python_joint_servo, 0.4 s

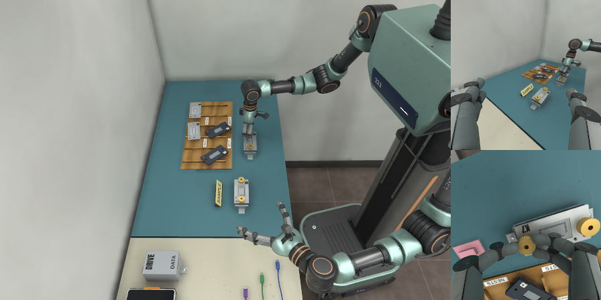R joints 6 22 88 22 -95 -61, 451 -369 37, 0 1 -100, 50 87 1, 17, tips 0 -18 129, 12 17 131, -12 16 131. L joints 13 20 79 97 -72 7, 573 163 225, 37 -91 -18, -93 -38 0, 126, tips 0 75 145, 12 -74 147, -12 -74 147. Torso joints 818. Base. Camera 757 625 1095, -12 -65 -75, -97 23 -4
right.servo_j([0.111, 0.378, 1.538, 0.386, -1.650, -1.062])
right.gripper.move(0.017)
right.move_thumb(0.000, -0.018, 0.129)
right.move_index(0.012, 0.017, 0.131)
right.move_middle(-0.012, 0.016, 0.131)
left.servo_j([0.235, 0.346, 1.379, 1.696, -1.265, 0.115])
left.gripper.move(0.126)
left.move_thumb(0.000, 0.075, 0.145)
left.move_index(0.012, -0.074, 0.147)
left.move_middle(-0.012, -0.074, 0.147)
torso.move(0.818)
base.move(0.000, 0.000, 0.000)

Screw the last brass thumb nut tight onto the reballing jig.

right.servo_j([0.107, 0.377, 1.544, 0.381, -1.648, -0.129])
right.gripper.move(0.003)
right.move_thumb(0.000, 0.000, 0.118)
right.move_index(0.012, 0.000, 0.121)
right.move_middle(-0.012, 0.000, 0.121)
